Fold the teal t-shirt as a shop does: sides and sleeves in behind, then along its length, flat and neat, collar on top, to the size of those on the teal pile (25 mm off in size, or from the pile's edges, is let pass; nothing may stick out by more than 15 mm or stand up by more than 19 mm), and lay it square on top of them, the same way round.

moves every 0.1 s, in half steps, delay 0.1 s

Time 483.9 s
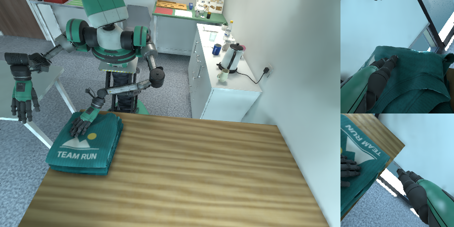C550 R357654380499599513504513401030t556604574i527643597m504654602r483641602l460623585e318649458 L403696381489598482550521584029t556396574i526357597m505347602r482356597l460378586e499649445

L494490500m500500501
L494486500
L496482500
L499478502m499500500
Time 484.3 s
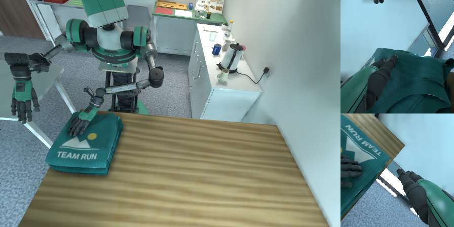C550 R357654380499599513504513401030t556604574i527643597m504654602r483641602l460623585e318649458 L402694381489598482550521584029t556396574i527357597m505347602r482356597l460378586e498648444

L502476501m500500499
L504472500
L506470500
L508470501
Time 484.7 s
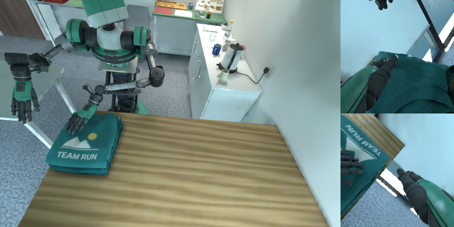C550 R357654380499599513504513401030t556604574i527643597m504654602r483641602l460623585e318649458 L402688381489598482551521584029t556396574i527357597m505347602r482356597l460378586e499646444

L508472501
L506476502
L504484502
hold
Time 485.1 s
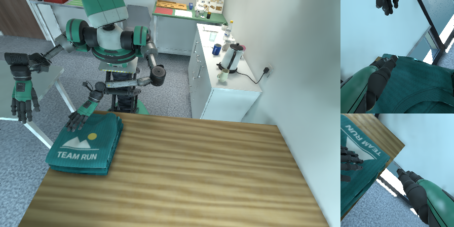C550 R357654380499599513504513401030t556604574i527643597m504654602r483641602l460623585e318649458 L404684381489598482551521584029t556396574i527357597m505347602r482356597l460378586e500644444

hold
hold
R497506501498496499500 L500496500
R494512500496494498500 L500492500502498501500e497488497
R489518500494494498500 L500488500503496499500e496486494
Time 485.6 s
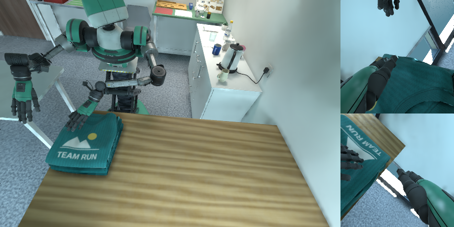C550 R356655380500599512506512401030t556604574i527643597m504654602r483641602l460623585e317650459 L404683381489598483550520584029t556396574i527357597m505347602r482356597l460378586e500643443

R489520500494492498500 L498488499503496499500
R489526500493490497500 L500490500503496499500
R490524498493490497500 L498486499503496499500
R489526500491490496500 L500486500503496497500
